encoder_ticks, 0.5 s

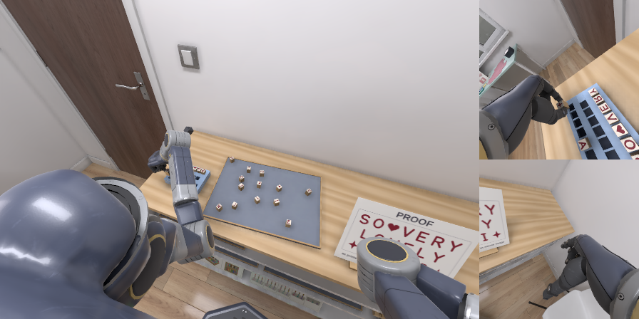R joints -13 59 71 127 -42 -99 -45, 334 -444 257, 0 0 -100, 68 -73 0, 72, tips 15 -12 123, 15 106 124, 6 44 75, -10 40 66, -22 39 60. L joints 20 27 26 82 -41 -83 51, 380 568 78, -1 0 -100, 19 -98 0, 4, tips 16 -33 125, 16 -59 126, 7 -45 65, -10 -42 58, -22 -41 52. Torso joints 640. Base. Head 32 47. Camera 101 43 701, 58 36 -73, 53 -85 0
1898,2714,2855,3497,1565,924,1531,72,15,-12,123,15,106,124,6,44,75,-10,40,66,-22,39,60,2277,2357,2346,2976,1576,1101,2632,4,16,-33,125,16,-59,126,7,-45,65,-10,-42,58,-22,-41,52,640,0,0,2048,2413,2583

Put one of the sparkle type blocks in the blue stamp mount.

1898,2714,2855,3497,1565,924,1531,72,15,-12,123,16,106,124,6,44,75,-10,41,67,-21,40,61,2279,2343,2347,2956,1586,1138,2640,0,17,-42,123,17,-50,123,7,-45,65,-11,-42,57,-21,-41,53,640,0,0,2048,2413,2584
